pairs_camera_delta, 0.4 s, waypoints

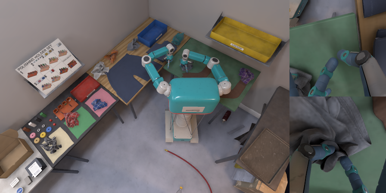R 446 -351 1845, 9 45 89, -94 34 -8, 15, tips 0 -15 123, 97 0 108, 0 14 123, -96 0 108. L 273 -395 1810, 7 45 89, -99 -10 13, 3, tips 0 8 123, 96 0 109, 0 -8 123, -96 0 109. Base. Camera 2350, -8 -45 -89

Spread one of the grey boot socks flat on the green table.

R: position x=-2 y=-3 z=-8 grip=-1 thumb thumb_x=+0 thumb_y=+1 thumb_z=+0 index index_x=+0 index_y=+0 index_z=+0 middle middle_x=+0 middle_y=+1 middle_z=+0 ring ring_x=+0 ring_y=+0 ring_z=+0 | L: grip=+1 thumb thumb_x=+0 thumb_y=+0 thumb_z=+0 index index_x=+0 index_y=+0 index_z=+0 middle middle_x=+0 middle_y=-1 middle_z=+0 ring ring_x=+0 ring_y=+0 ring_z=+0 | base forward=+0 left=+0 turn_left=+0.0
